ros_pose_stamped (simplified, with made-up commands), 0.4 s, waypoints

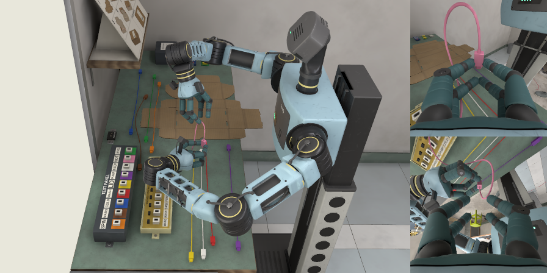R 386 -16 300, -30 29 -91, -68 -73 -1, 27, tips 18 -22 131, 19 22 131, -19 21 131, -19 -22 131. L 377 8 175, -67 -71 -21, -73 68 1, 10, tips 19 13 131, 19 -13 131, -19 -6 128, -19 7 129. Base. Camera 427 1132 1173, -4 -77 -64, -100 3 4
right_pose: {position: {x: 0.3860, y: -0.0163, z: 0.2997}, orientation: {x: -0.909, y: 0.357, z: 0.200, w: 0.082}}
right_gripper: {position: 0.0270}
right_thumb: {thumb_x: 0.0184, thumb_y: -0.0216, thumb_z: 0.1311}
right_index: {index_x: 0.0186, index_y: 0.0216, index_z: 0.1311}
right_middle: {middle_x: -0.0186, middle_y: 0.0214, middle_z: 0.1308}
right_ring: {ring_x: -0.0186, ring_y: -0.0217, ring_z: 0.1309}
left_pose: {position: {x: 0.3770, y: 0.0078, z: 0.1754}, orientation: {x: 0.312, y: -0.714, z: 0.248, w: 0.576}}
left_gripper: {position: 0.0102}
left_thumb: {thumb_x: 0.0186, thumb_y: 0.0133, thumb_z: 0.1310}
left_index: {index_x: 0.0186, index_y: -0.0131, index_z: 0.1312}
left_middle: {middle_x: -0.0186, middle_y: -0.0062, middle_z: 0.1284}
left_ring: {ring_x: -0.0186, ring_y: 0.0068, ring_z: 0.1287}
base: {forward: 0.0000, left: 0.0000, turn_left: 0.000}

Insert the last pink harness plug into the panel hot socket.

right_pose: {position: {x: 0.3634, y: 0.0009, z: 0.2382}, orientation: {x: -0.911, y: 0.358, z: 0.190, w: 0.079}}
right_gripper: {position: 0.0135}
right_thumb: {thumb_x: 0.0184, thumb_y: -0.0191, thumb_z: 0.1314}
right_index: {index_x: 0.0186, index_y: 0.0194, index_z: 0.1312}
right_middle: {middle_x: -0.0186, middle_y: 0.0199, middle_z: 0.1309}
right_ring: {ring_x: -0.0186, ring_y: -0.0195, ring_z: 0.1310}
left_gripper: {position: 0.0000}
left_thumb: {thumb_x: 0.0186, thumb_y: 0.0065, thumb_z: 0.1287}
left_index: {index_x: 0.0186, index_y: -0.0012, index_z: 0.1262}
left_middle: {middle_x: -0.0186, middle_y: -0.0023, middle_z: 0.1265}
left_ring: {ring_x: -0.0186, ring_y: 0.0037, ring_z: 0.1270}
base: {forward: -0.0002, left: 0.0001, turn_left: 0.000}
